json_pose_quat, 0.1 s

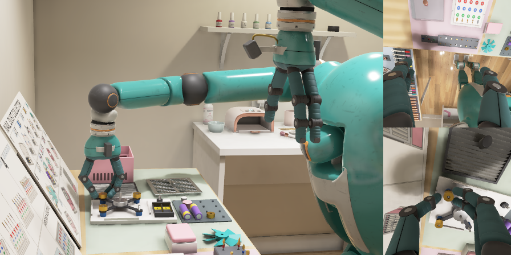R 634 -192 43, 0 0 -100, -97 -24 0, 21, tips 0 -20 146, 12 18 147, -12 18 147. L 383 302 318, 0 0 -100, 0 -100 0, 126, tips 0 75 145, 12 -74 147, -12 -74 147. Base. Camera 746 1070 481, -25 -95 -21, -97 25 4
{"right": {"position": [0.634, -0.192, 0.043], "rotation": [0.000, 0.789, -0.615, 0.003], "gripper": 0.021, "thumb": [0.000, -0.020, 0.146], "index": [0.012, 0.018, 0.147], "middle": [-0.012, 0.018, 0.147]}, "left": {"position": [0.383, 0.302, 0.318], "rotation": [0.002, 1.000, 0.000, 0.000], "gripper": 0.126, "thumb": [0.000, 0.075, 0.145], "index": [0.012, -0.074, 0.147], "middle": [-0.012, -0.074, 0.147]}, "base": [0.000, 0.000, 0.000]}

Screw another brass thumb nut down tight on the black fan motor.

{"right": {"rotation": [0.000, 0.788, -0.616, 0.003], "gripper": 0.014, "thumb": [0.000, -0.014, 0.146], "index": [0.012, 0.013, 0.147], "middle": [-0.012, 0.013, 0.147]}}
